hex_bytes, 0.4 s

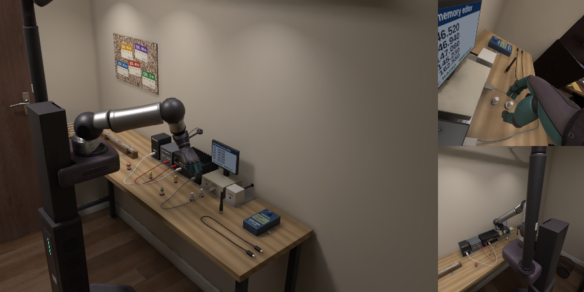R -79 856 1642, 12 99 3, 48 -3 -88, 34, tips 15 22 124, 24 71 125, 7 72 125, -10 40 66, -22 39 60. Base. Camera 969, 2 40 92, 100 -4 0

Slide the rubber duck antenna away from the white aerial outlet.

8B5C9972A800800800A45800800800800800800800800800800800800800800800800800800
